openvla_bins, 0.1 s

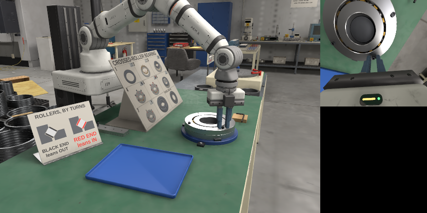R 213 61 841, 1 95 32, 100 -3 5, 15. Base. Camera 389, -1 -95 -31

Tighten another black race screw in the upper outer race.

128 128 128 128 128 128 5 128 128 128
